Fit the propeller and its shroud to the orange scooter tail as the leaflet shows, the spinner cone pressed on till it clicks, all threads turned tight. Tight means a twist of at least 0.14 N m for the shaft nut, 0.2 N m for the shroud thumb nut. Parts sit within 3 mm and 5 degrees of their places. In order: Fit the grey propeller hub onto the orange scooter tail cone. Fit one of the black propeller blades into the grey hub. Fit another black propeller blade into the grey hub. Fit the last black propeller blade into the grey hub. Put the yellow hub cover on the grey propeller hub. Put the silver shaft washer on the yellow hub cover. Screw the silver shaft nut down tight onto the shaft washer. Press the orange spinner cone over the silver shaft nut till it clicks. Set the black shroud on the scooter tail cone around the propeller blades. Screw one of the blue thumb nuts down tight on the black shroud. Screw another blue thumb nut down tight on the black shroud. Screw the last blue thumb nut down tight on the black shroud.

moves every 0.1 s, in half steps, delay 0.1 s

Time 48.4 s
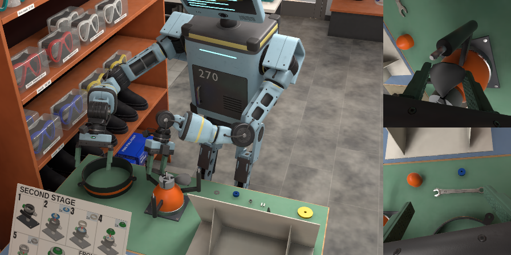C534 R407767585490581442401500516110e419730693 L464783596481586453578542547050e548755623

hold
hold
L500502500503500501514
hold
hold
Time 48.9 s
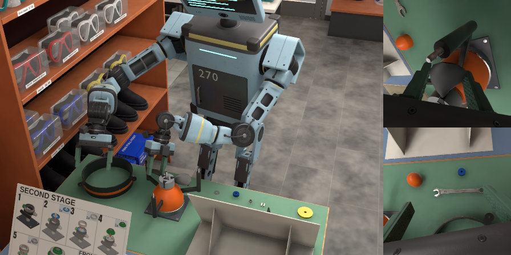C534 R407767585490581442401500516110e419730693 L464784595481586453578542547050e549756624

hold
L500498500
L501486502e499492492
L502472506
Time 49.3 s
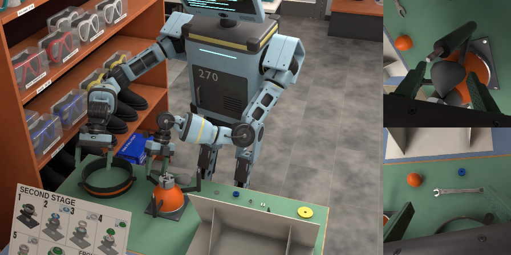C534 R407767585490581442401500516110e419730693 L464784596481587454578542547064e549756624

L504454509
L505444513
L504426509
L501416504
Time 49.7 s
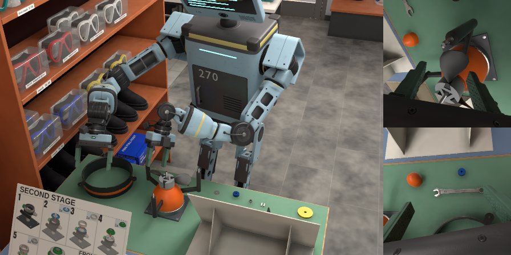C534 R407767585490581442401500516110e419730693 L465773598481587454577542547064e548754622

L500416500e476462484
L500422500e476462484
L500438500e480470489
L500460500
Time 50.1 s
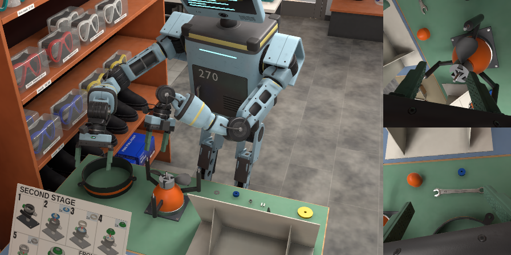C534 R407767585490581442401500516110e419730693 L465755598481587454577542547064e543746619

L500478500
hold
hold
hold
Re508514499
